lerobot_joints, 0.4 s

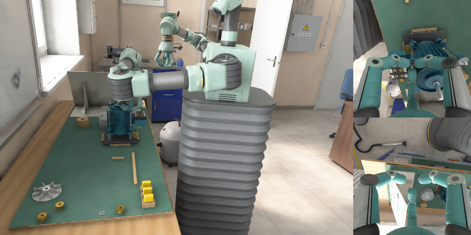R joints 123 80 -97 123 -124 138 90, 327 -408 316, 0 0 -100, 13 99 0, 28, tips 0 -22 133, 19 11 133, -19 11 133. L joints 82 17 -79 107 -139 125 85, 439 22 177, 0 0 -100, 76 65 0, 12, tips 0 14 133, 12 -6 133, -12 -7 133. Torso joints 449. Base. Camera 176 1104 576, 4 -93 -36, -100 -7 6
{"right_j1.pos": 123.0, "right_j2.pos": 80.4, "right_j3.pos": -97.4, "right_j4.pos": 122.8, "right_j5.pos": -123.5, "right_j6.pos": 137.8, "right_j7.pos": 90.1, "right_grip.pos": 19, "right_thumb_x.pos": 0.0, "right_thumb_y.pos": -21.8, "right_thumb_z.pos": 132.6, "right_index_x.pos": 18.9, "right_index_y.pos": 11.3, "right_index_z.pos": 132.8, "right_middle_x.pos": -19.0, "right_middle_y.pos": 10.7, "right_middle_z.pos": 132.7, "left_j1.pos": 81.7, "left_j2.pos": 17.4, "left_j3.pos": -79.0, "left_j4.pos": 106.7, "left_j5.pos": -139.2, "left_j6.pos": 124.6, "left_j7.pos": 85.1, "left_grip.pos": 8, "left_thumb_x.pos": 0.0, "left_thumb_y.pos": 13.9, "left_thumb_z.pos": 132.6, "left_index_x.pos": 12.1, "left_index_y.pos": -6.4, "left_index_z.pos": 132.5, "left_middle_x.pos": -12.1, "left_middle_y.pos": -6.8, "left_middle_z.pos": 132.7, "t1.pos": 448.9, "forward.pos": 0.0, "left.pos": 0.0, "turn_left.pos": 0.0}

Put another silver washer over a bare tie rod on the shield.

{"right_j1.pos": 123.0, "right_j2.pos": 80.4, "right_j3.pos": -97.4, "right_j4.pos": 122.8, "right_j5.pos": -123.5, "right_j6.pos": 137.7, "right_j7.pos": 90.0, "right_grip.pos": 19, "right_thumb_x.pos": 0.0, "right_thumb_y.pos": -21.7, "right_thumb_z.pos": 133.1, "right_index_x.pos": 18.7, "right_index_y.pos": 11.3, "right_index_z.pos": 132.9, "right_middle_x.pos": -18.8, "right_middle_y.pos": 10.7, "right_middle_z.pos": 132.7, "left_j1.pos": 81.7, "left_j2.pos": 17.3, "left_j3.pos": -79.1, "left_j4.pos": 106.6, "left_j5.pos": -139.2, "left_j6.pos": 124.5, "left_j7.pos": 85.0, "left_grip.pos": 8, "left_thumb_x.pos": 0.0, "left_thumb_y.pos": 15.0, "left_thumb_z.pos": 132.5, "left_index_x.pos": 13.1, "left_index_y.pos": -6.4, "left_index_z.pos": 132.5, "left_middle_x.pos": -13.1, "left_middle_y.pos": -6.8, "left_middle_z.pos": 132.7, "t1.pos": 448.9, "forward.pos": 0.0, "left.pos": 0.0, "turn_left.pos": 0.0}
